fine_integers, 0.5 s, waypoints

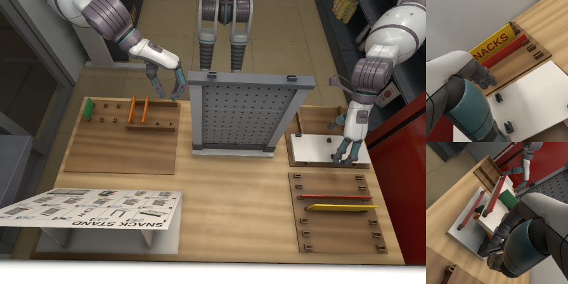R 612 -203 1067, 33 4 -94, 1 100 5, 17, tips 22 40 153, 30 77 155, 5 76 154. L 700 382 933, 1 1 -100, -100 1 -1, 118, tips 21 13 152, 30 -123 156, 6 -129 154. Base. Camera 1081 -80 1639, -46 3 -89, -1 100 4
61154,-20304,106696,205,28064,617,1670,2153,3963,15336,2961,7700,15482,530,7645,15426,70018,38199,93317,-22049,22196,-82,11807,2098,1253,15203,2975,-12318,15553,596,-12869,15439,0,0,0

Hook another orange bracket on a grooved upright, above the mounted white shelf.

59543,-31093,95859,67,27904,461,1723,2151,3954,15338,2959,7705,15480,531,7717,15429,70013,38209,93309,-22051,22196,-70,11851,2106,1256,15202,2993,-12843,15353,604,-12892,15437,1,12,3
